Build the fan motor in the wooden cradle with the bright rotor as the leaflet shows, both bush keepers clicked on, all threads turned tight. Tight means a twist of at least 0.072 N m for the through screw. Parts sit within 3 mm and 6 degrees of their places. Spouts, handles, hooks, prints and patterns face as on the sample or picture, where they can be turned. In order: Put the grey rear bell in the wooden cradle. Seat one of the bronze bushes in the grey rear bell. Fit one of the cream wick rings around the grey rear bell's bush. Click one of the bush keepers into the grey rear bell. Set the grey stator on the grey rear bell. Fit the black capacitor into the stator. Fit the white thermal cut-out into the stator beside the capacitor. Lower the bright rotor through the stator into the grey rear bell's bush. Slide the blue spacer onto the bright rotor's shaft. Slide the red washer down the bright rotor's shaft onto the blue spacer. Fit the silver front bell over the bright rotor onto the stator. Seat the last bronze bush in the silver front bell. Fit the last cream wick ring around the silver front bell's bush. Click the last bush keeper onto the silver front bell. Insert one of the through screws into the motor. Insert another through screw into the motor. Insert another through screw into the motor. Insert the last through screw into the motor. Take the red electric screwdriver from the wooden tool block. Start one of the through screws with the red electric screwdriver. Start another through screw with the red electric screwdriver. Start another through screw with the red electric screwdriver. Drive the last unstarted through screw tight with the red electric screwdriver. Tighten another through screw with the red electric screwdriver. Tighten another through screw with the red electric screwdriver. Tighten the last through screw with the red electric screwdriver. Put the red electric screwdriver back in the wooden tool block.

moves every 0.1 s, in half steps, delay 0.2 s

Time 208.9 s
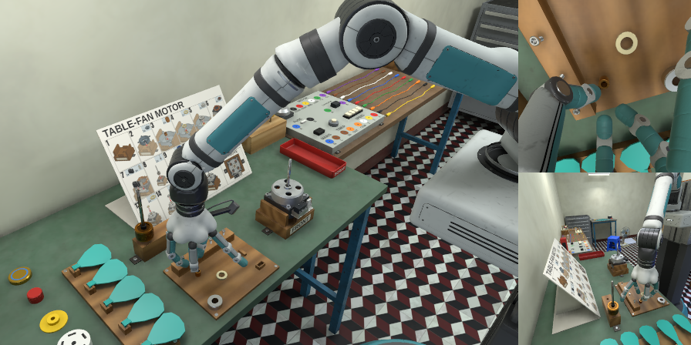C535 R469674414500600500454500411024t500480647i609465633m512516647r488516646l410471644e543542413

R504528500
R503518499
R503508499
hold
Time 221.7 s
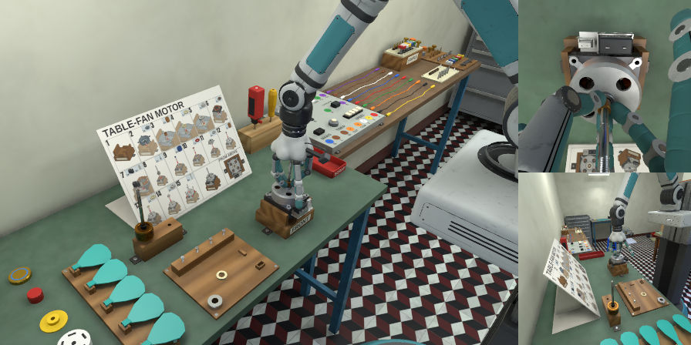C535 R525656470500600500401500512008t500489646i594469643m507510647r493510647l405469643e574509442

R500498500
hold
R502498497m493492494
hold
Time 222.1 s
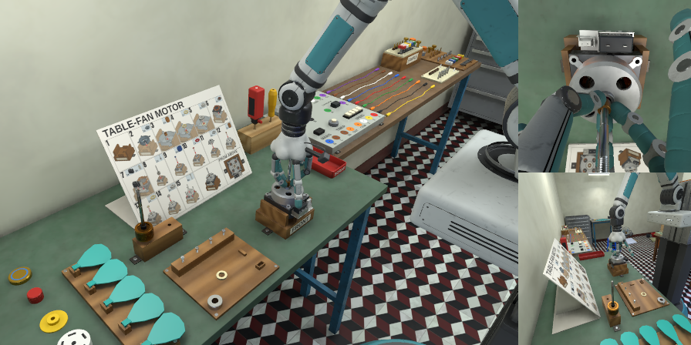C535 R524656470500600500401500512008t500488646i594469643m507510647r493510647l405469643e574509442

hold
R504500500
hold
hold
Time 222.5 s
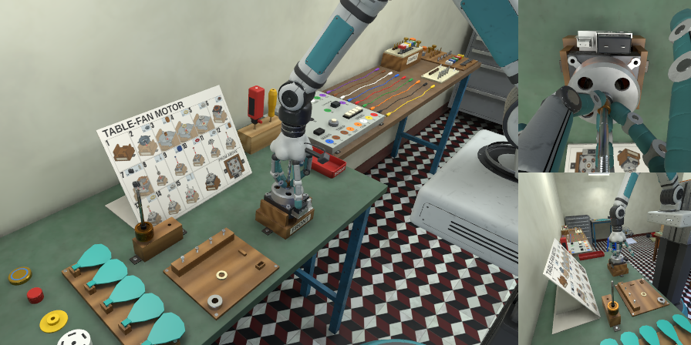C535 R524656470500600500401500512008t500488647i594469643m507510646r492510647l405469643e574509441

hold
Rt500507496m495495496r505494496l497499498
Rt500502499m499498499r502498499l499500499
Rt500499500m501500500r500501500l499500500
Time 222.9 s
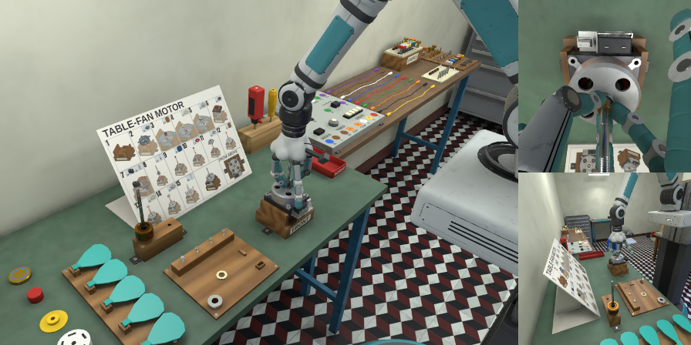C535 R524656470500600500401500512008t500488647i594469643m507510646r492510647l405469643e574509441

Rm500501500
Rt500499500m500501500r499501500l498499499
Rm500501500
Rt500497499i503499498m502503499r498503499l497499498
